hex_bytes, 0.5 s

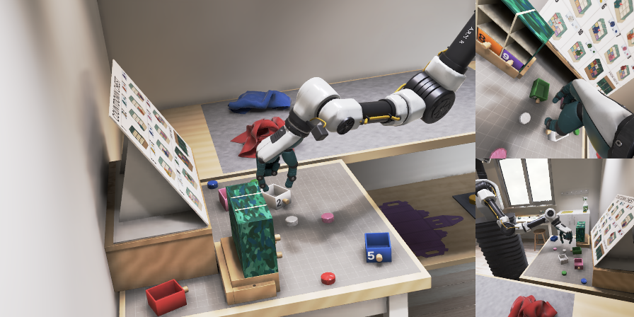R 12 675 1394, -2 99 15, -99 0 -10, 22, tips 15 21 124, 15 73 126, 6 44 74, -10 40 66, -21 39 60. Base. Camera 772, -5 40 92, 99 11 0

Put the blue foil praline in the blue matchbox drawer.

5E588A883869930C56C51800800800800800800800800800800800800800800800800800800
